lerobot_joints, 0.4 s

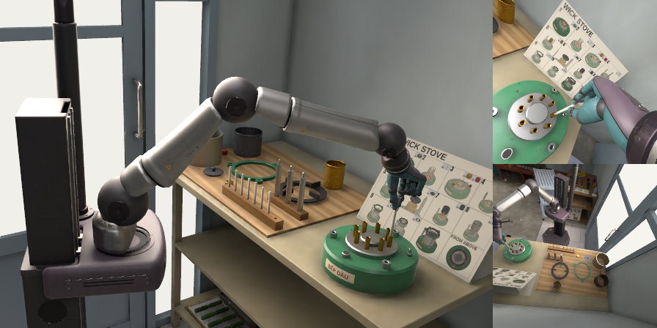R joints 12 44 3 58 32 51 -57, 736 -32 211, 5 3 -100, 85 52 6, 0, tips 15 38 124, 17 55 125, 7 45 63, -10 43 56, -22 42 51. Torso joints 614. Base. Camera 64 -1126 776, 22 90 -37, 97 -22 6
{"j1.pos": 12.4, "j2.pos": 44.0, "j3.pos": 3.0, "j4.pos": 58.1, "j5.pos": 31.5, "j6.pos": 50.6, "j7.pos": -56.8, "grip.pos": 0, "thumb_x.pos": 15.4, "thumb_y.pos": 38.4, "thumb_z.pos": 123.9, "index_x.pos": 16.7, "index_y.pos": 54.8, "index_z.pos": 125.1, "middle_x.pos": 6.5, "middle_y.pos": 44.9, "middle_z.pos": 63.1, "ring_x.pos": -10.4, "ring_y.pos": 42.8, "ring_z.pos": 55.9, "little_x.pos": -21.9, "little_y.pos": 41.6, "little_z.pos": 50.8, "t1.pos": 614.2, "forward.pos": 0.0, "left.pos": 0.0, "turn_left.pos": 0.0}

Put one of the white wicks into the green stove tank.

{"j1.pos": 13.0, "j2.pos": 44.9, "j3.pos": 4.0, "j4.pos": 60.9, "j5.pos": 32.3, "j6.pos": 47.4, "j7.pos": -59.0, "grip.pos": 0, "thumb_x.pos": 16.7, "thumb_y.pos": 49.8, "thumb_z.pos": 120.0, "index_x.pos": 18.1, "index_y.pos": 44.4, "index_z.pos": 121.3, "middle_x.pos": 6.5, "middle_y.pos": 44.9, "middle_z.pos": 63.1, "ring_x.pos": -9.8, "ring_y.pos": 42.2, "ring_z.pos": 55.7, "little_x.pos": -21.5, "little_y.pos": 41.6, "little_z.pos": 50.7, "t1.pos": 614.0, "forward.pos": 0.0, "left.pos": 0.0, "turn_left.pos": 0.0}
